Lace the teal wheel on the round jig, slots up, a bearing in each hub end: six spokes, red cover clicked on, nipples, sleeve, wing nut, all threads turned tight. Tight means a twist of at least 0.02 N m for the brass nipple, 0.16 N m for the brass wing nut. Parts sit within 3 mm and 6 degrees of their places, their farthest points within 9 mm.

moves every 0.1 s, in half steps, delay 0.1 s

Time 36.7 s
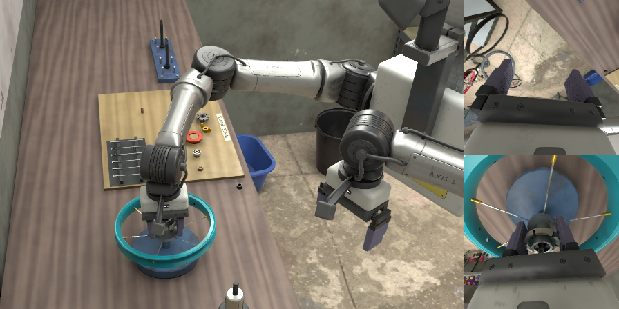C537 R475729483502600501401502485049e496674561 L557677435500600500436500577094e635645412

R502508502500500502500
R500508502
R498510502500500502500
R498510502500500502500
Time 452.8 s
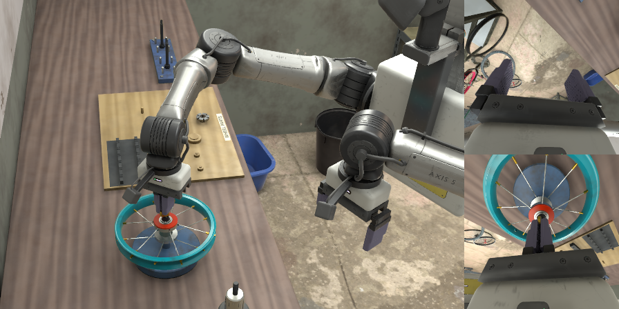C537 R475713484500600500409500542003e498663562 L558677436500600500436500577094e635645412

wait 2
R498502500500500500540
R498502500500500500540
R498502500500500500540
R498502500500500500540
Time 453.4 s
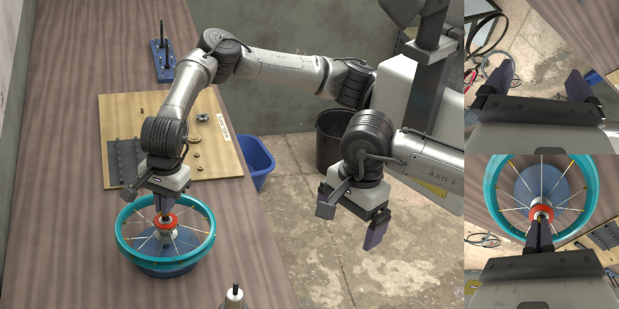C537 R475713484500600500410500544003e498663562 L557677436500600500436500577094e635645412

R498502500500500500540
R498500500500500500535
hold
hold
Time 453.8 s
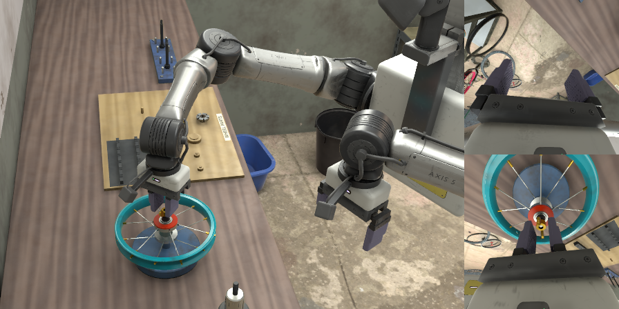C537 R474713484500600500410500544033e498663562 L557677436500600500436500577094e635645412

hold
hold
R502500500
R509500496
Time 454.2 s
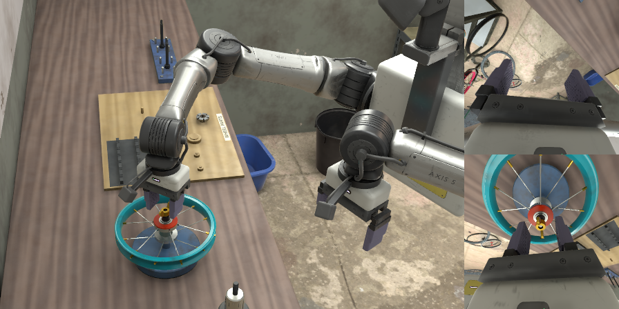C537 R474713484500600500410500544046e498663562 L557677436500600500436500577094e635645412

R518500497
R525500513500492500500
R531500535498486500500
R535500536500482500500
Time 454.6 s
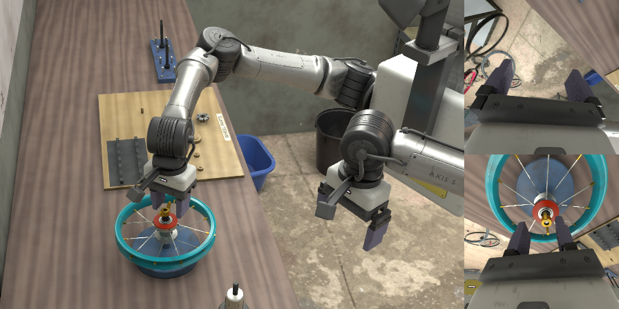C537 R480713488500600500408500539046e497662566 L557677436500600500436500577094e635645412

R537500523500482500500
R532500498500482500500
R524500479500482500500
R517500462500482500500
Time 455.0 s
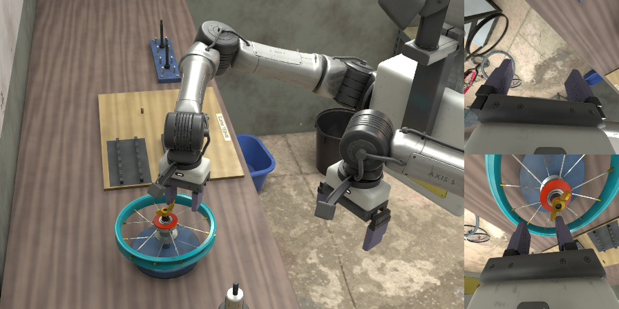C537 R485713488499600500404499528046e497662569 L557677436500600500436500577094e635645412

R507500450500482500500
R493500444500480500500
R485500444500480498500
R476500460500482500500
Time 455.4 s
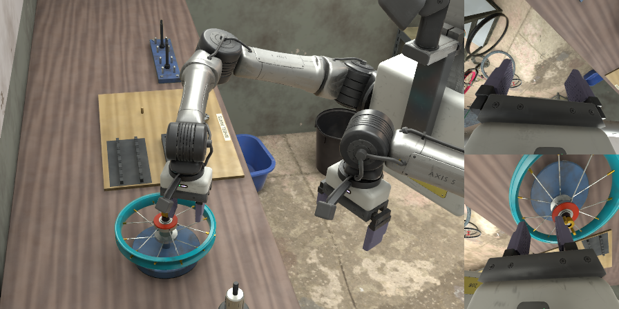C537 R484713476500600500401500513046e499663558 L558677435500600500436500577094e635645412

R470500481500482500500
R468500504500482500500
R469500520498482500500e495498517
R473500540498482502500
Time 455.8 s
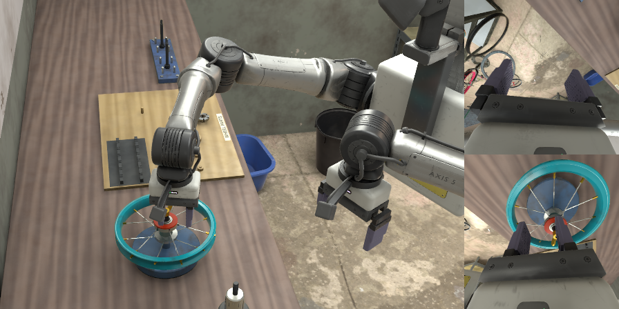C537 R479713477500600500400500502046e499665556 L558677436500600500436500577094e635645412

R479500557500482502500
R491500567502482500500
R503502567500482500500
R514500552500482500500
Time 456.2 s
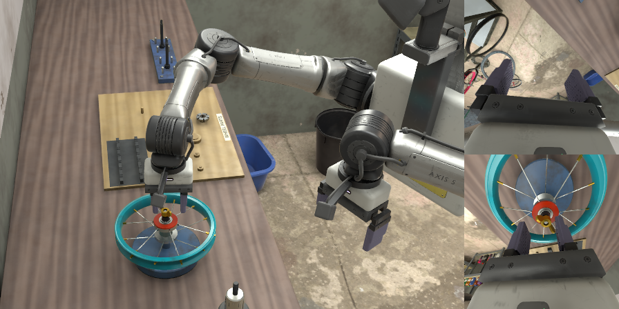C537 R477713490500600499401499487046e496664568 L557677436500600500436500577094e635645412

R521500537500482500500
R527500515500482500500
R532502498502482500500
R534500475502482500500
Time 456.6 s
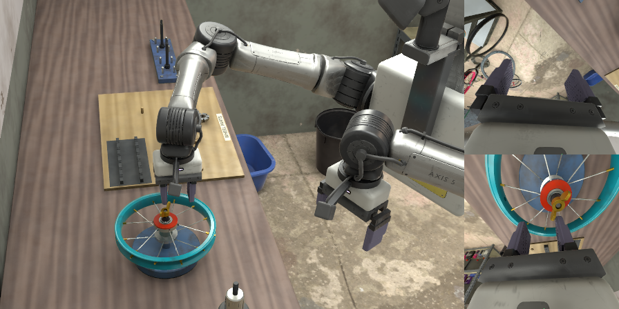C537 R482713493499600500403499476046e496664574 L557677436500600500436500577094e635645412

R531500459500482498500
R523500449500482498500
R512502445500480500500
R497500454500480500500
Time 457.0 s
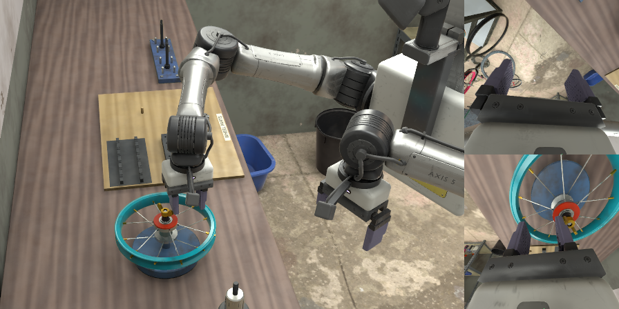C537 R487713482500600500408500461046e497664565 L558677436500600500436500577094e635645412

R484500469500482500500
R473500487500482500500
R464500503498482500500
R458500523498482500500
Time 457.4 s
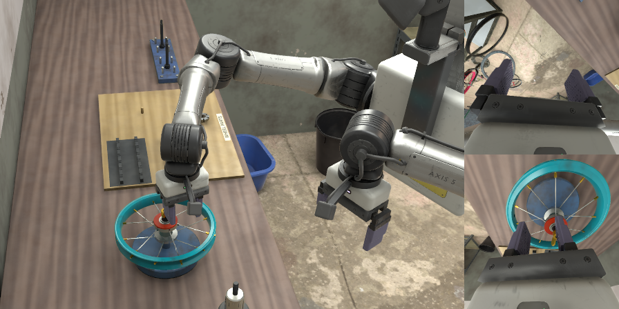C537 R481713480500600500413500450046e497666560 L558677436500600500436500577094e635645412

R455500539500482502500e494500532
R457500553500482502500e492498542
R467500559500482500500
R486500554500482500500
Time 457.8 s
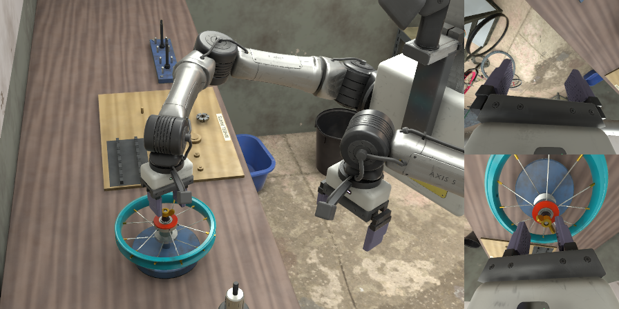C537 R474713491500600499421500439046e496666568 L557677436500600500436500577094e635644412

R502502542500482500500
R518500527500482500500
R529500515502482500500
R540500496502482500500
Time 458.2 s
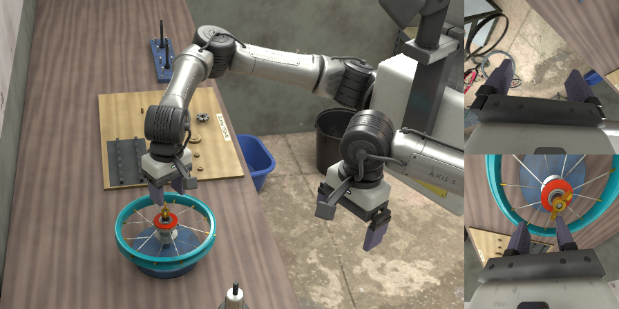C537 R477713496500600499428499430046e495667575 L557677436500600500436500577094e635644412

R545502479502482500500
R544502465500482500500
R539500458500482500500
R521500459500482500500
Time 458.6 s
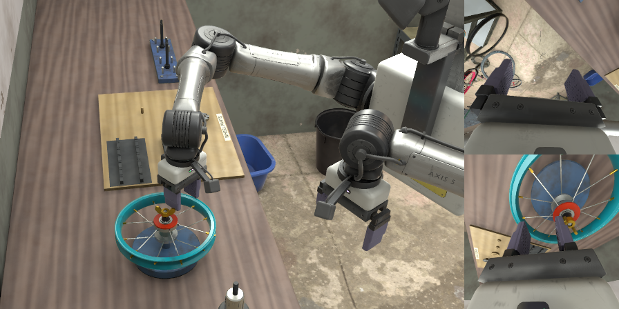C537 R485714490499600500438500422046e495666571 L558677436500600500436500577094e635644412

R505500464500482500500
R498500478
hold
hold
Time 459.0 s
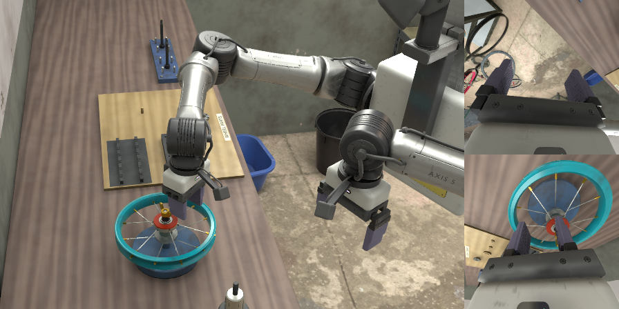C537 R486714485499600500444500417046e496666566 L557677436500600500436500577094e635644412

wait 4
R498500500
hold
hold
R483500495500492500500
R464500493500484500500
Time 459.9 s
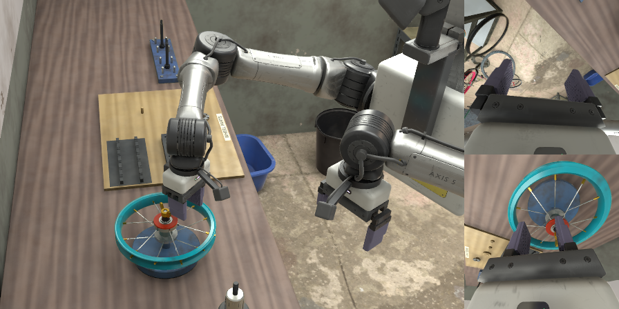C537 R485714485500600500446500416046e496667566 L558677436500600500436500577094e635644412

R447500502500482500500
R443500511500482500500
R440500526500482500500e498502511
R446498535500482500500
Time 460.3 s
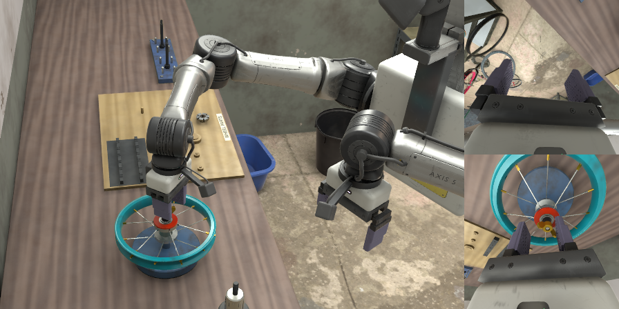C537 R474714487500600500458500409046e496668565 L558677435500600500436500577094e635645412

R461498538500482502500
R479500537500482502500
R502502532500482500500
R519500527500482500500
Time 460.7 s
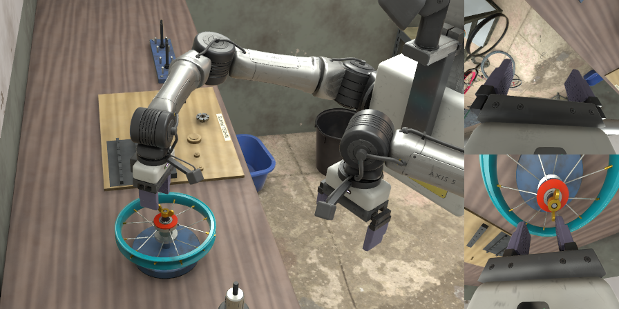C537 R469714494500600500471499404046e495669572 L557677435500600500436500577094e635645412

R538500515500482500500
R548500505500482500500
R553502492502482500500
R554502483502482498500
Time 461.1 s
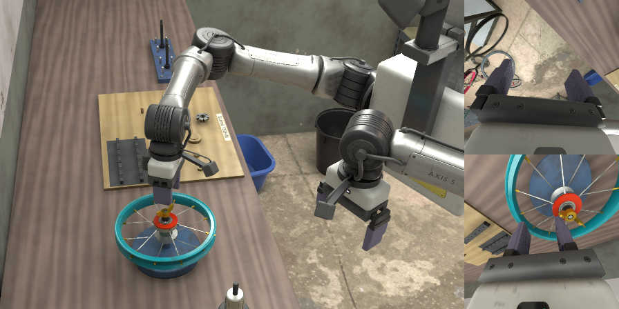C537 R477714495499600500482500402046e495668575 L557677436500600500436500577094e635645412

R540500474500482498500
R521500470500482500500
R498500468500482500500
R482500469500482500500
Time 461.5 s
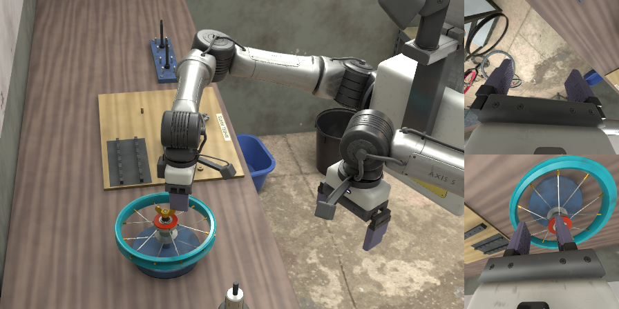C537 R482714490499600500495500400045e495668571 L557677436500600500436500577094e635645412

R462500473500480500500
R449500479500482500500
R460500481498490500500
R480500483
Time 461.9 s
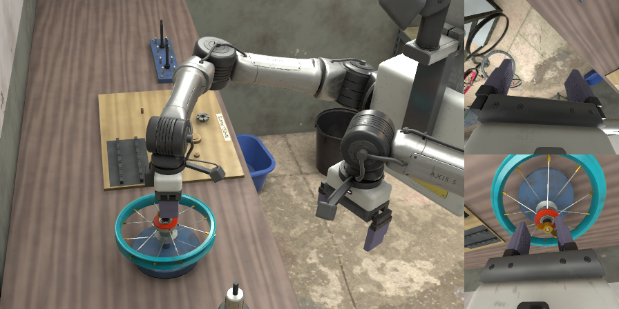C537 R474714485500600500506500400046e496670564 L558677435500600500436500577094e635645412

R497500486
R501500494500500500500
hold
R500500502500500500460
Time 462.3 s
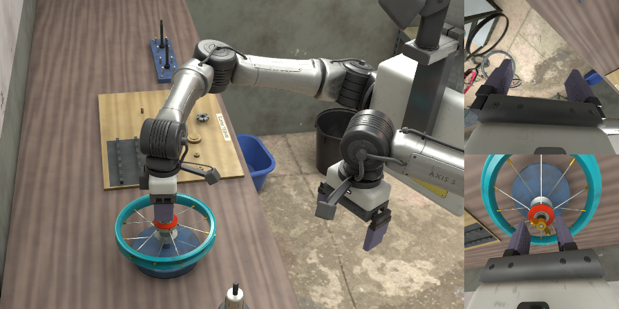C537 R474714484500600500507500400046e496670562 L558677436500600500436500577094e635645412

R500500502500500500460
R500500500500500500460
hold
R500500500500500500463
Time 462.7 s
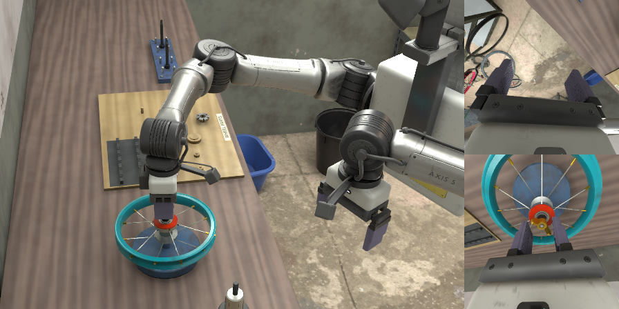C537 R474714484500600500507500400029e496670563 L557677436500600500436500577094e635645412

hold
R500500502
hold
hold
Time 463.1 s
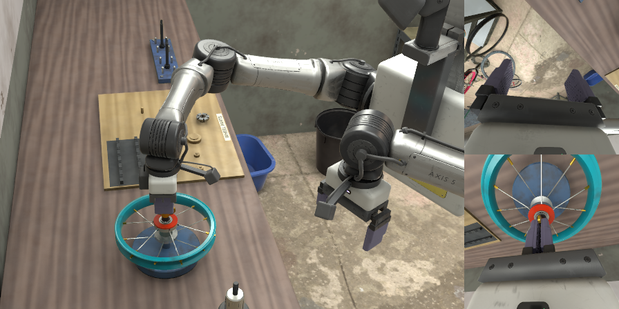C537 R474714484500600500507500400004e496670563 L557677436500600500436500577094e635645412

hold
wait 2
R500500502500502500500e502490500
R500500502500508500500e502490500
R500500500500522500500
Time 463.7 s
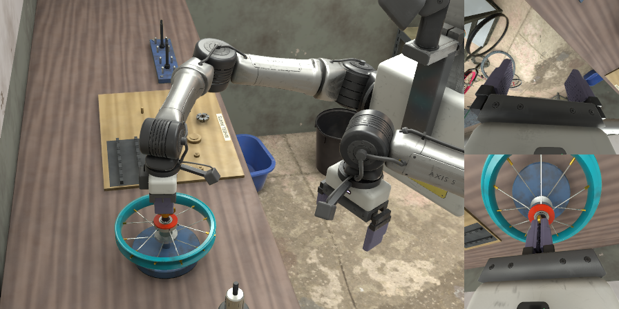C537 R474714484500600500503500400003e496669563 L557677435500600500436500577094e635645412

R500500500500538500500
R500500500500552500500
R500500500500562500500
R500500500500566500500
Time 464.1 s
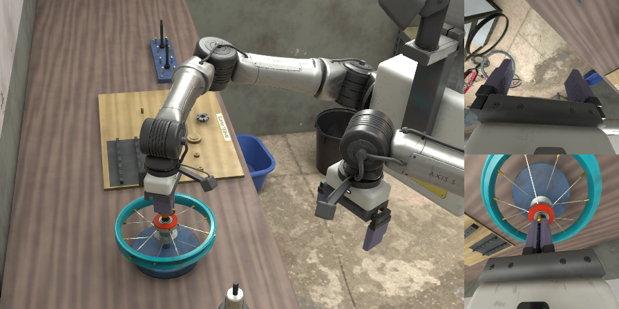C537 R474714484500600500465500406003e496668563 L557677436500600500436500577094e635645412

R500500500500566500500
R500500500500560500500
R500500498500552500500
R500500498500540500500
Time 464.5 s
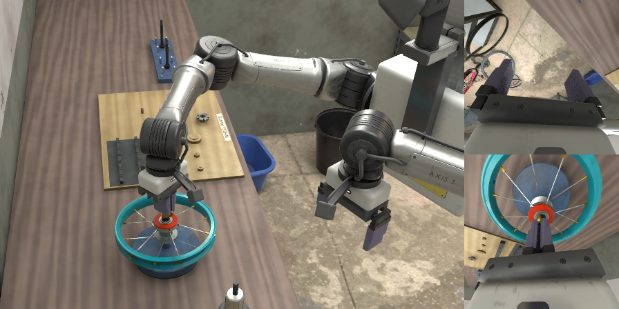C537 R474714484500600500434500425003e496668562 L557677436500600500436500577094e635645412

R500500498500528500500
R500500498498518500500
R500500498498516500500
hold
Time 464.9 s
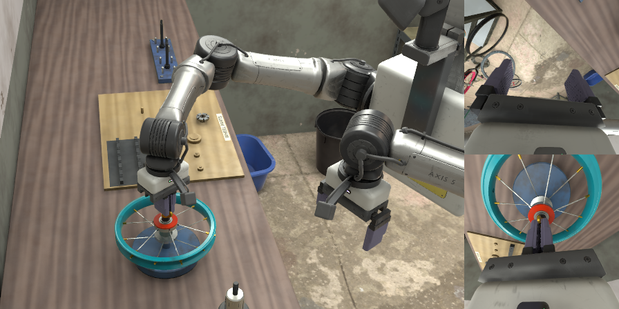C537 R474714484500600500427500431004e496668563 L557677436500600500436500577094e635645412

R500500498500512500500
hold
hold
R500500498500510500514
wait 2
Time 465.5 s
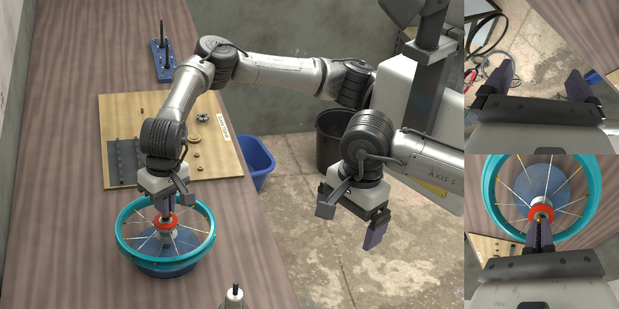C537 R474714484500600500426500432010e496668562 L557677436500600500436500577094e635645412

hold
hold
hold
hold
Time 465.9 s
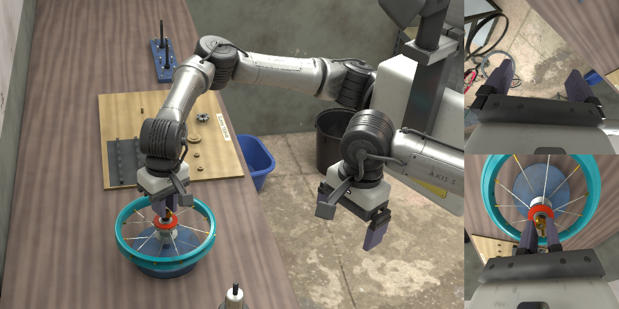C537 R474714484500600500424500435018e496667562 L557677436500600500436500577094e635645412

hold
R500494500
R500486500
R500470500
R503456504500500500540
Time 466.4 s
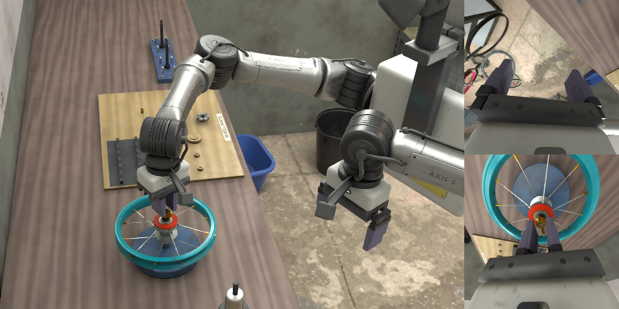C537 R474711484500600500424500435018e497666562 L557677436500600500436500577094e635645412

R517442515500500500540e506464519
R537438532500500500540
R557438550500500500540
R567440560500500500540
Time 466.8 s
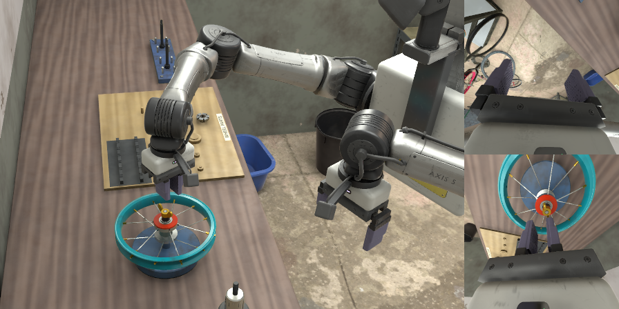C537 R479700488500600500424500435028e498659569 L557677435500600500436500577094e635644412

R566444556500500500540
R556454548500500500539
R541466535
R529476525
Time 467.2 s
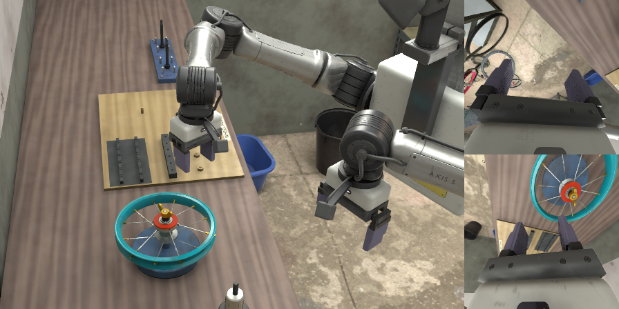C537 R493689500499600499424499435069e499654581 L557677436500600500436500577094e635644412

R517486515
R507492507
R502498502
hold
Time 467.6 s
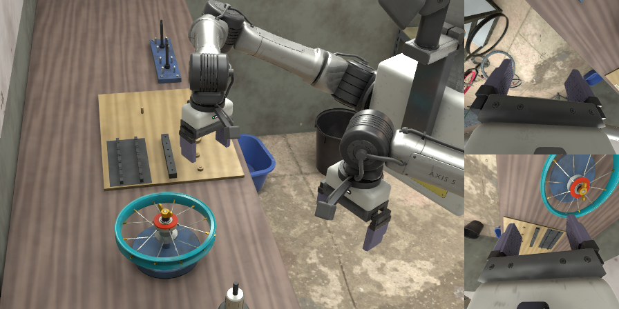C537 R495687502499600500424499435081e499654582 L557677436500600500436500577094e635644412

hold
hold
hold
hold
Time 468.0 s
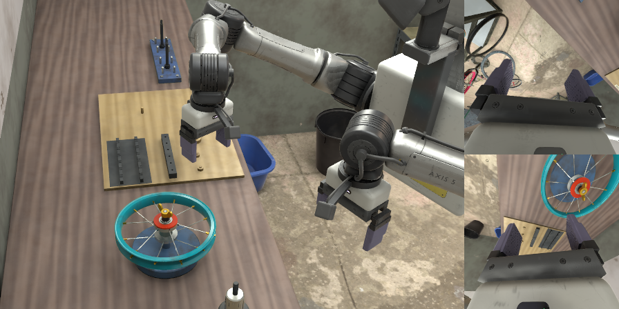C537 R495687502500600500424499435081e499654582 L557677436500600500436500577094e635644412

hold
hold
hold
hold
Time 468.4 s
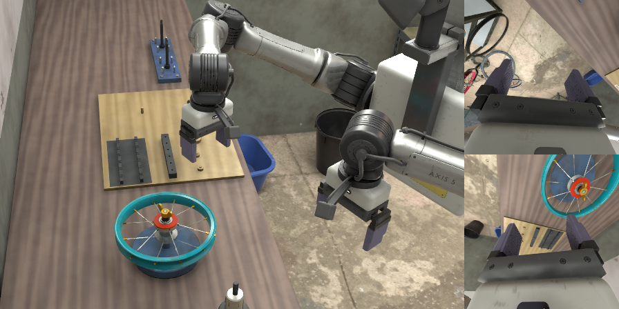C537 R495687502500600500424499435081e499654582 L557677436500600500436500577094e635644412

done
